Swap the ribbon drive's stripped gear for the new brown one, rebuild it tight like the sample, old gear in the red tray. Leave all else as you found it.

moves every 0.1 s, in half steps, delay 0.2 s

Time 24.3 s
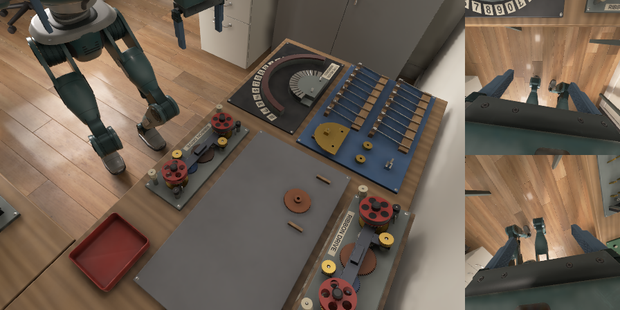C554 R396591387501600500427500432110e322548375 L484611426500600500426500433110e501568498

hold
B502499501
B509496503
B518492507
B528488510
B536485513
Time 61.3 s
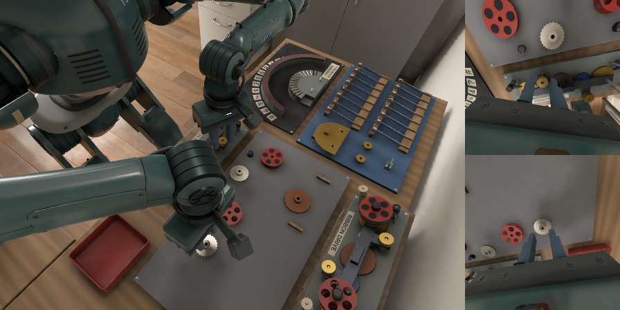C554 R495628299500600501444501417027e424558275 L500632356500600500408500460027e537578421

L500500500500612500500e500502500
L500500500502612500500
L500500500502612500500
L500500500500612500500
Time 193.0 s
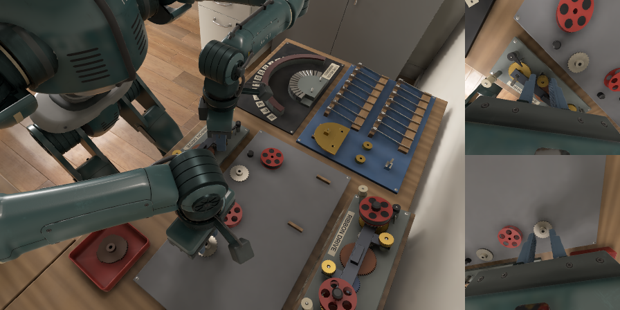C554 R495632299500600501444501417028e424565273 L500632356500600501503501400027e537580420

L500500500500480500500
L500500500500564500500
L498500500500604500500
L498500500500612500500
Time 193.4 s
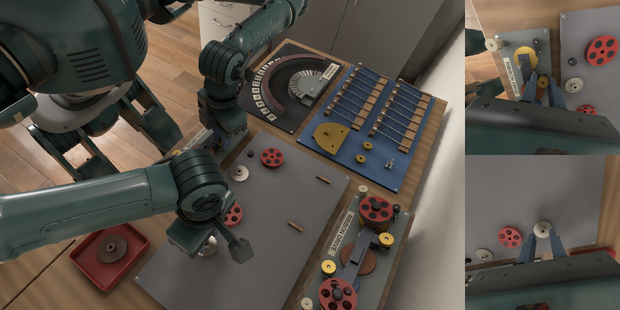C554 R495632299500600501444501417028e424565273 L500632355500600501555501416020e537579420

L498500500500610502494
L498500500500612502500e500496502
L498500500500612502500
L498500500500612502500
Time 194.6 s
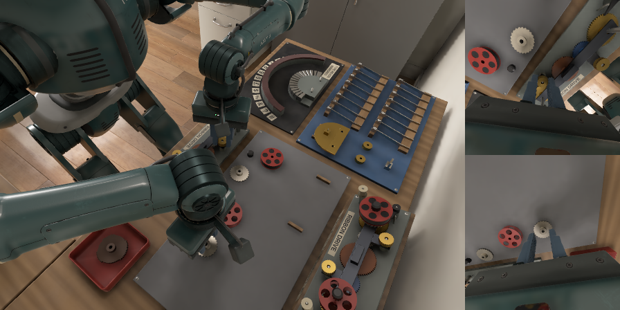C554 R495632299500600501444501417028e424564273 L500632356500600500408500539020e537581420

L498500500500612502500e502498500
L498500500500610502500
L498500500500612502500
L498500500500612502500
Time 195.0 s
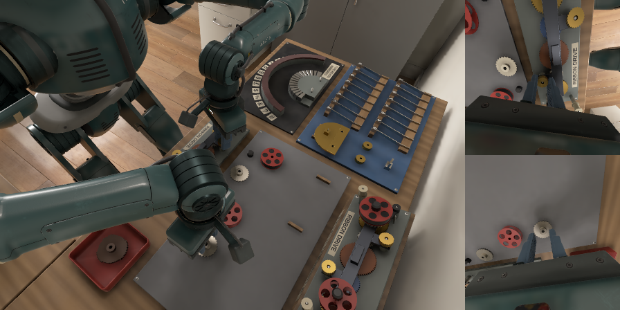C554 R495632299500600501444501417028e424565273 L500632356500600501457500590020e537581420

L498500500500612502500
L498500500500610502500e500494498
L498500500500610502500
L498500500500610500500
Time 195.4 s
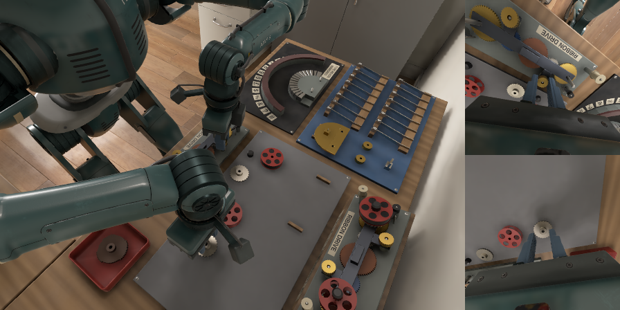C554 R495632299500600501444501417028e424565273 L500632356500600501538499593020e537582420

L498500500500612500500
L498500500500612502500
L498500500500612502500
L498500500500604502500
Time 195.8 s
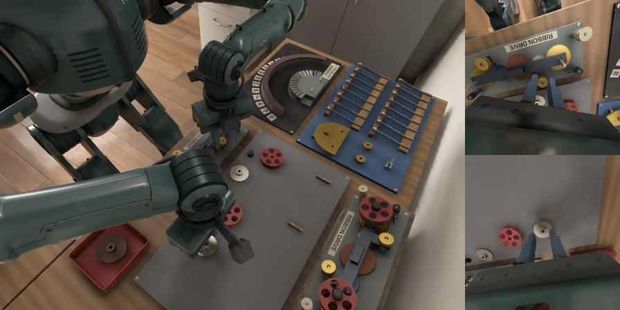C554 R495632299500600501444501417028e424564273 L500632355501600500597499526020e537582420

L498500500500566502500
hold
L498500500500504500500
hold
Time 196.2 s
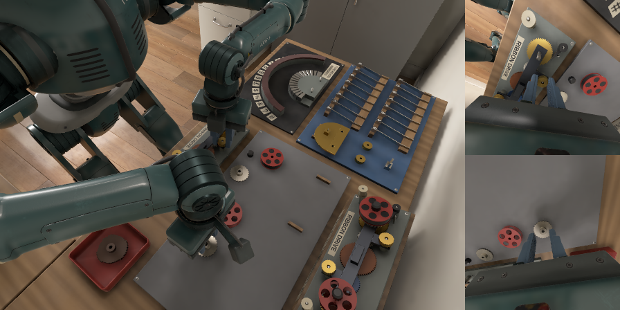C554 R495632299500600501444501417028e424564273 L500632355500600500595500468020e537583420

hold
L498500500500452500510e500492498
L498500500500406500507
L498500500500388500500
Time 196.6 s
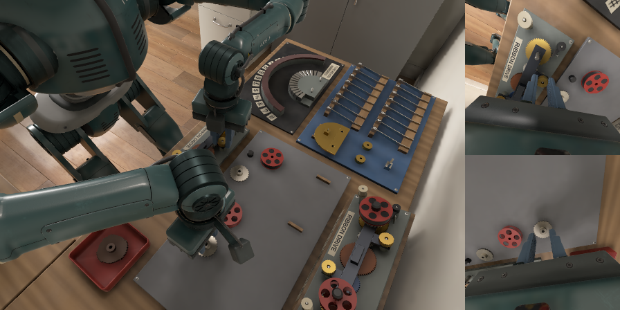C554 R495632299500600501444501417028e424565273 L500632355500600500595500469020e537582420

L500500500500386500500
L502500500500388500500e500496500
L502500500500388498500
L500500500500388498500
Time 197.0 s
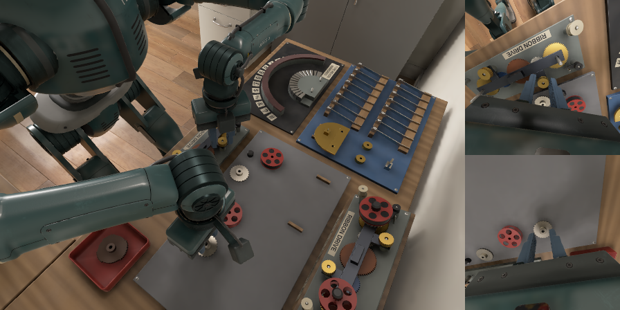C554 R495632299500600501444501417028e424565273 L500632356500600501587500549027e537582420

L500500500500388500500
L500500500500388500500e500494498
L500500500500388500500
L500500500500388500500
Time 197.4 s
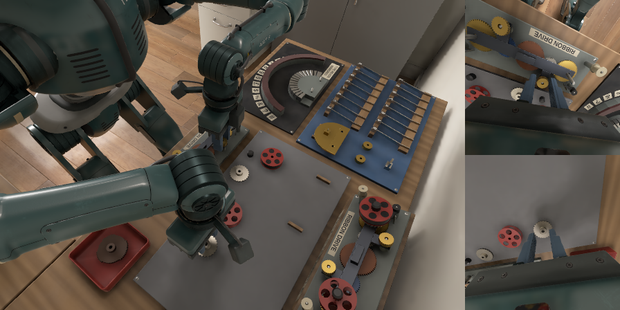C554 R495632299500600501444501417028e424565273 L500632356500600500533500595027e537582420

L500500500500388500500
L500500500500388498500e502496500
L500500500501388498500
L500500500500388500500
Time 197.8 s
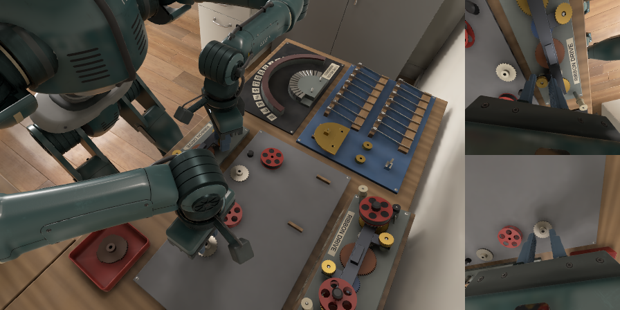C554 R495632299500600501444501417028e424565273 L500632356500600500452500588027e537582420

L500500500500388500500e502498501
L500500500500388500500
L500500500500388500500
L500500500500388500500e502496501
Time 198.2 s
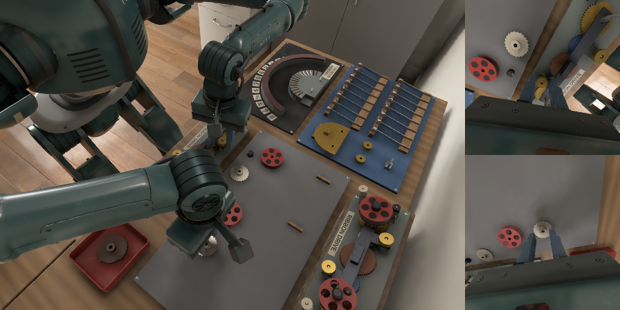C554 R495632299500600501444501417028e424564273 L500632356500600501403500523027e537581420

L502500500500388498500
L500500500500388498500
Re498500500 L500500500500388500500e500496500
L500498500500388500500
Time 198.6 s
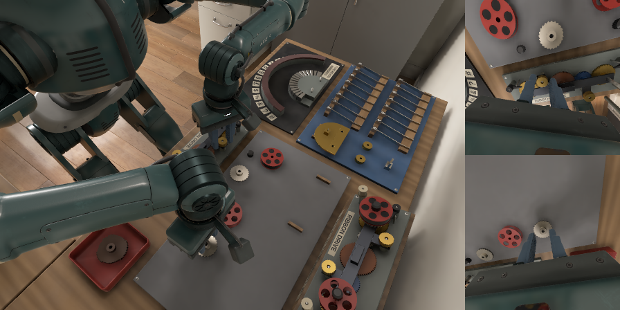C554 R495632299500600501444501417028e424564273 L500632355500600501417501444027e537581420

L500500500500388500500
L500500500500388500500
L500500500500402498473e500494500
L500500500500480500500
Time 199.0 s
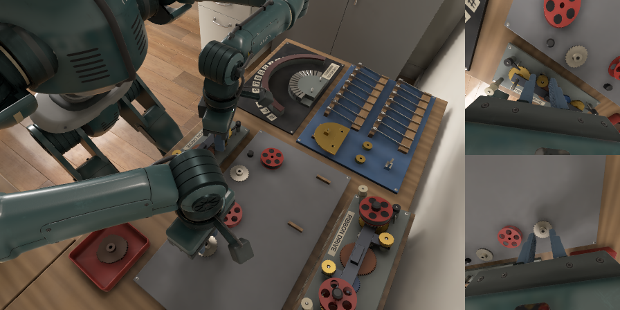C554 R495632299500600501444501417028e424564273 L500632356500600501486501401027e537580420

L500500500500564500500
L500500500500604500500
L500500500500612500500
L500500500500612502500e500500502
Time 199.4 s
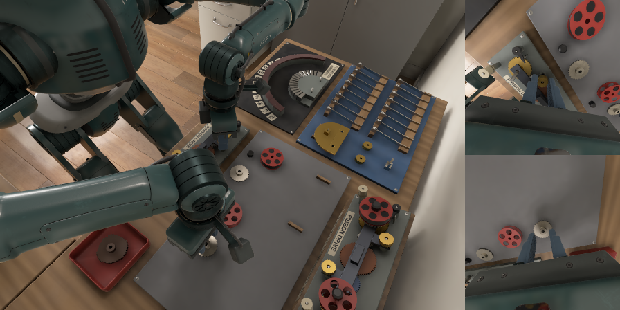C554 R495632299500600501444501417028e424564273 L500632356500600501493501400020e537580420

L500500500500612502500
L500500500500612502500
L500500500500612502500
L498500500500612502500e502500500
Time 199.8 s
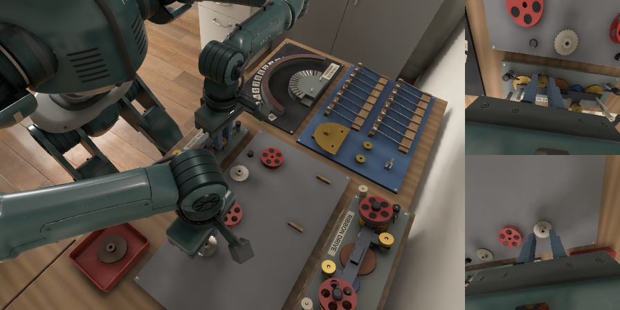C554 R495632299500600501444501417028e424564273 L500632356500600501421501438020e537581420

L498500499500612500500
L498500499500612500500
L498500499500612502500
L498500499500612502500
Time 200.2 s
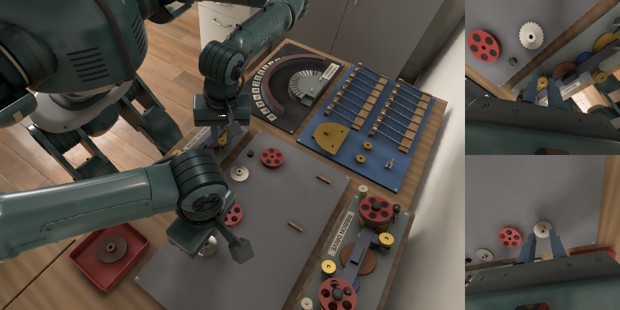C554 R495632299500600501444501417028e425564273 L500632356500600501401500517020e537581420

L498500499500612502500e502498500
L498500499500612502500
L498500500500608502500
L496500501500590502500
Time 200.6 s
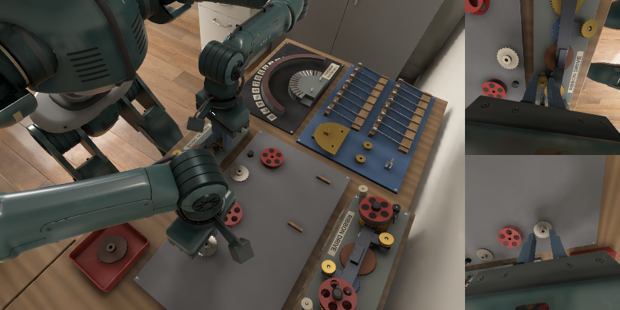C554 R495632299500600501444501417028e424564273 L500632356501600501438500578020e537581420

L496500501500570502500
L496500501500558502500
L496500501500556502500
L496500501502556501500
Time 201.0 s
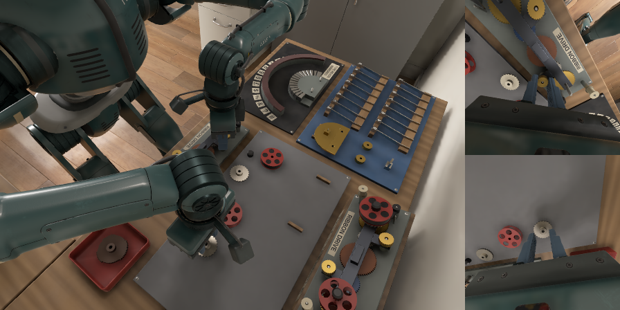C554 R495632299500600501444501417028e424564273 L500632356501600500500500600020e537582420

L496500501502556501500e499496496
L496500501500556502500
L496500501500556502500
L496500501500556502500
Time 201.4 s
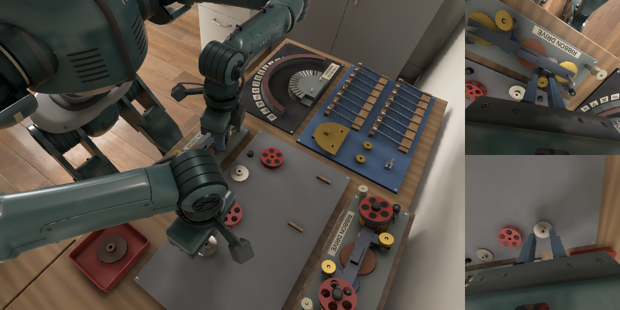C554 R495632299500600501444501417028e424564273 L500632355501600500540499591020e537582420

L496500501500556502500
L496500501502556501500
L496500501502554501500
L498500500500542500500
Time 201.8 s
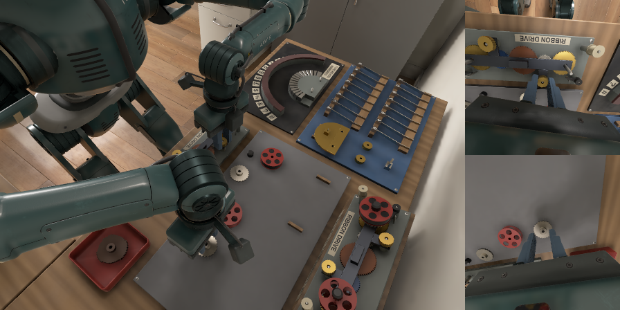C554 R495632299500600501444501417028e424564273 L500632355500600500577500564020e537582420

L498500500500528500500
L500500500500494500500
hold
hold
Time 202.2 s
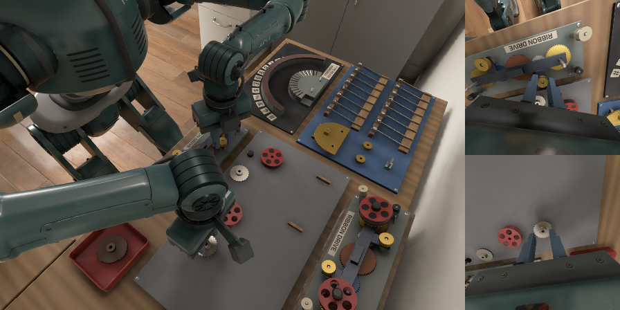C554 R495632299500600501444501417028e424564273 L500632356501600501590499543020e537583420

hold
hold
L500500500500516500500
L500500500500530500500
L500500500500526500500
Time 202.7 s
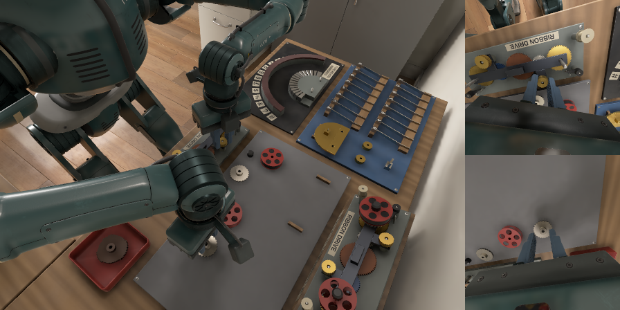C554 R495632299500600501444501417028e424564273 L500632356500600501588499548020e537583420

hold
hold
L500500500500502500510
L500500500500502500508
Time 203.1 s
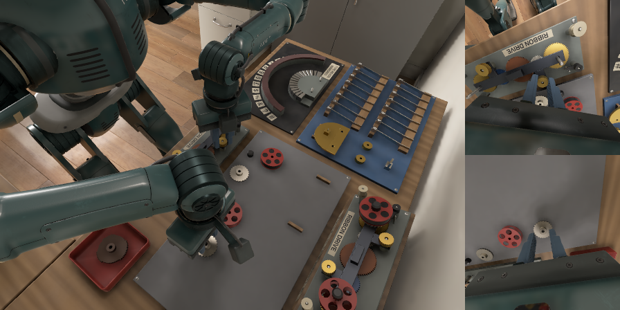C554 R495632299500600501444501417028e424564273 L500632355500600500593499536020e537583420

hold
hold
hold
hold
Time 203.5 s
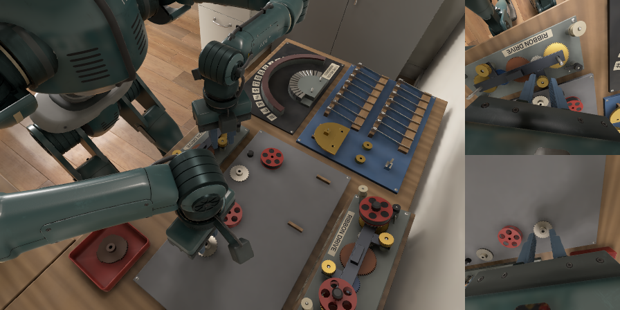C554 R495632299500600501444501417028e424564273 L500632356500600500594500535028e537583420

L500500500500492500500
L500500500500456500500
L500500500500416500500
L500500500500396500500e500496500
L500500500500394498500
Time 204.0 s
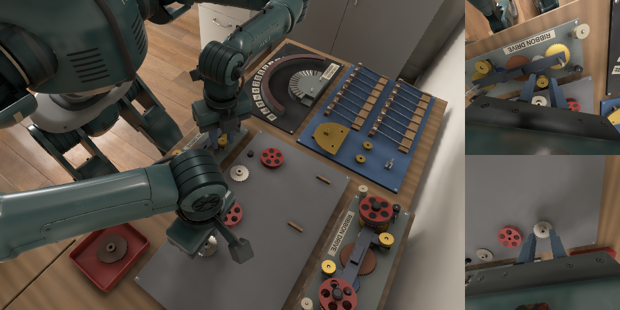C554 R495632299500600501444501417028e424564273 L500632356500600501588500547028e537583420

L500500500500394498500
L500500500500394500500
L500500500500392500500e500494498
L500500500500392500500
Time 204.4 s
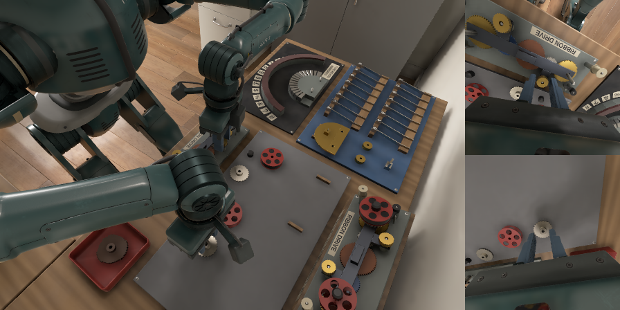C554 R495632299500600501444501417028e424564273 L500632356501600501530499595028e537583420

L500500500500392500500
L500500500500392500500
L500500500500392498500
L500500500500392498500e500492498
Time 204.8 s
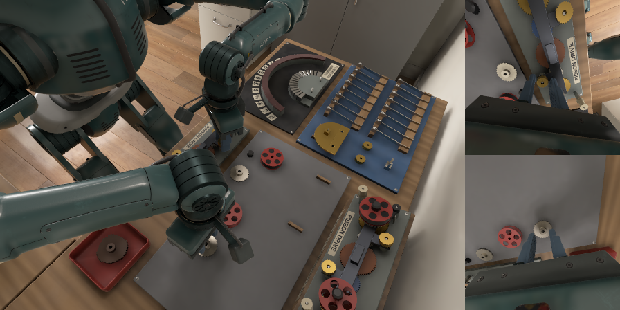C554 R495632299500600501444501417028e424564273 L500632356500600501444499583028e537583420

L500500500500394500500
L500496500500402500500
L500480500500436500500
L500464498500474500500
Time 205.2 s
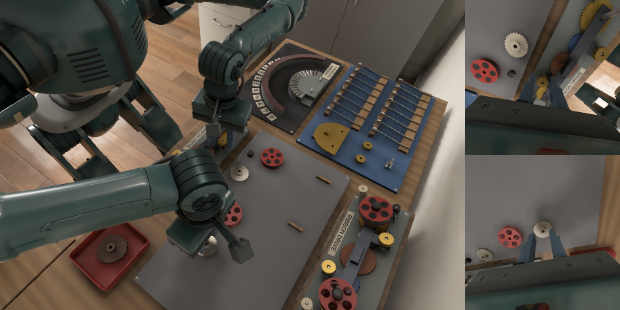C554 R495632299500600501444501417028e424564273 L500632355500600501404500527028e537582420

L504456493500484500500
L509458485500476500500
L512472481500470500500
L513490478500466500500
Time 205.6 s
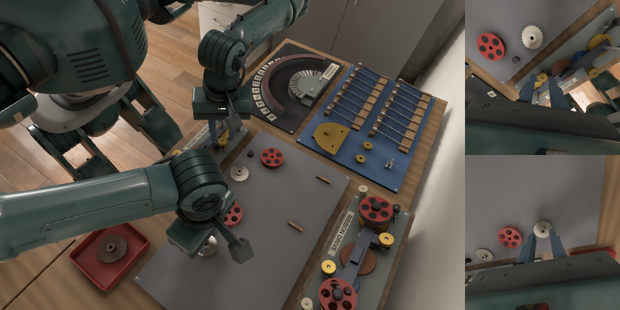C554 R495632299500600501444501417028e424564273 L501625354500600501400500493028e537578419

L513502478500464500500
L513506478500466500500
L513506478500466500500
L513506478500464500500
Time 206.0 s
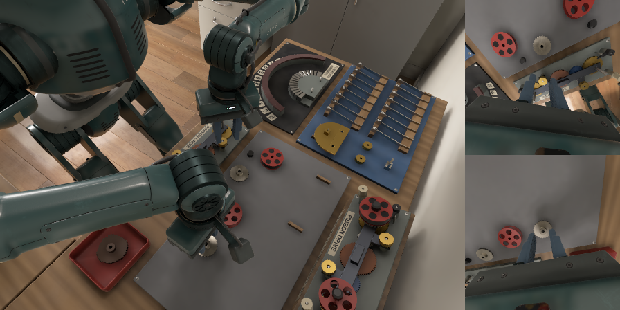C554 R495632299500600501444501417028e424564273 L503622350500600501404500471028e536577417

L513506478500464498500e495492487
L512506481500466498500
L514504480500466500500
L513506478498464500500
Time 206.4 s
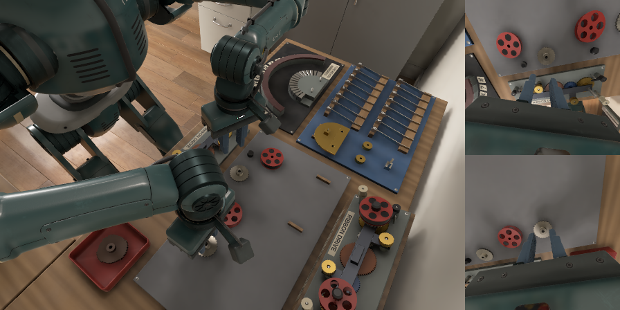C554 R495632299500600501444501417028e424565273 L506624345500600501417501444028e535576413

L511512479500464500500
L512518481500468500500
L509526485500476500500
L506530490500484500500
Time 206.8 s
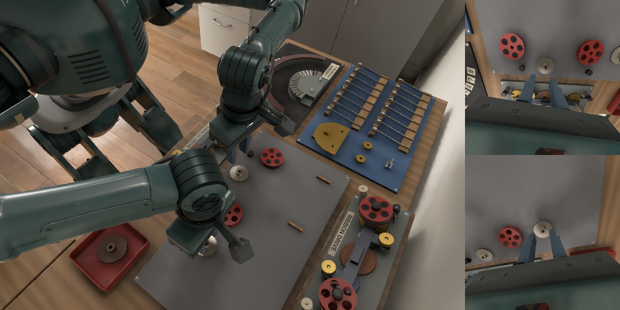C554 R495632299500600501444501417028e424565273 L508625341499600501433500426028e534577411

L503520495500492500500
hold
hold
hold
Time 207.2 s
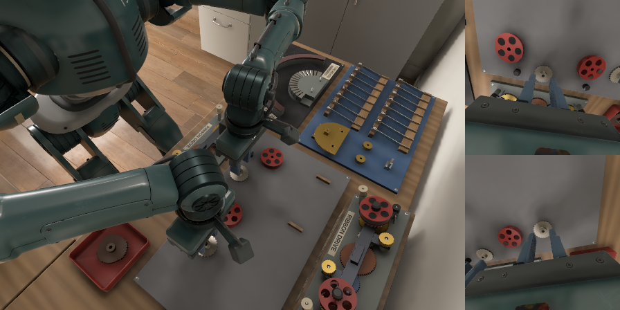C554 R495632299500600501444501417028e424565273 L510630339499600501443500418028e534580409

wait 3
R500514500 L500516500
R500528500 L498532499
R500532500 L498534499
R500524500 L500524500
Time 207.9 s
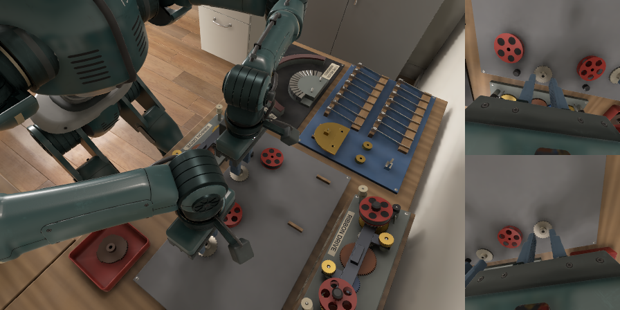C554 R495633299500600501444501417028e424565273 L510631339499600501443500418028e534580409

R500512500 L500512500
L500504500
hold
R498500500500500500472 L500500500500500500472
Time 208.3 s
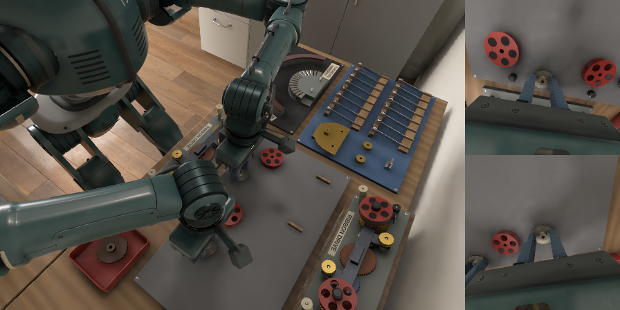C554 R495638299500600501444501417028e425567273 L510637339499600501443500418028e534583409

hold
hold
hold
hold
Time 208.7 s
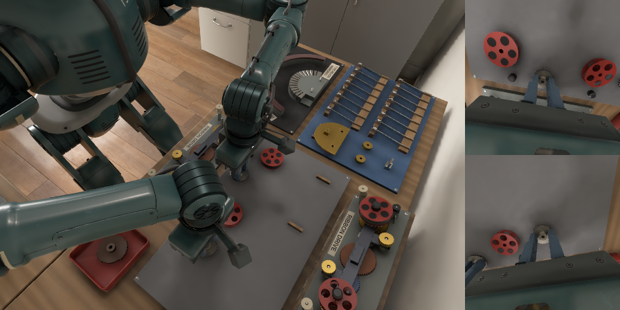C554 R495638299500600501444501417018e425567273 L510637339499600501443500418016e534583409

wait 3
R500490500 L500490500
R499478502 L500478502
R492458516e494474501 L497458511
R484444535e490466502 L490446525
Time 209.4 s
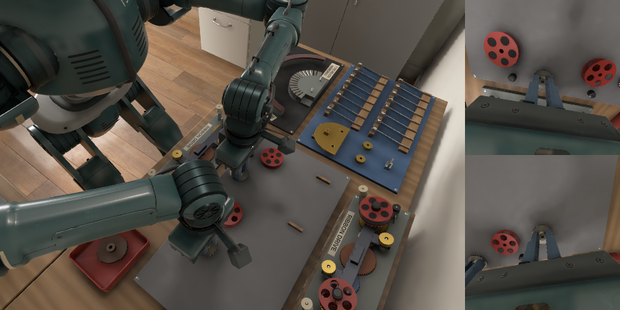C554 R495636299500600501444501417015e425567273 L510635339499600501443500418015e534582409

R471452559e491468504 L483450547
R459472576 L477464565
R455478585 L473472575
R455478587 L472474577
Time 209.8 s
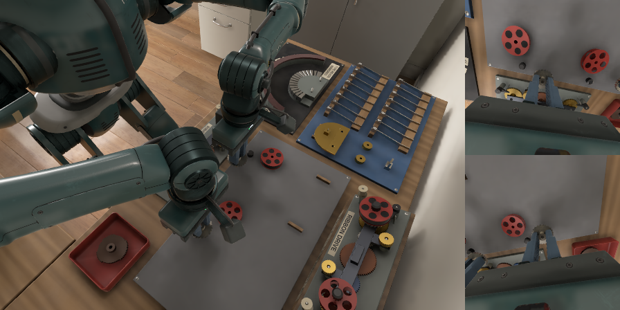C554 R490627308500600501444501417015e423560274 L507626346500600501443500418015e536577416

R457480585 L473474575
R458484580e516474515 L476478570
R468494561e516480515 L481498550
R479506540e515492509 L490514527
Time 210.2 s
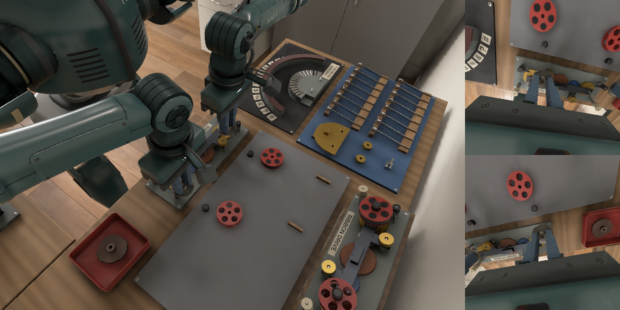C554 R481623325500600501444501417015e424557275 L502621361500600500443500418015e538576425

R490510519 L495516512
hold
hold
hold
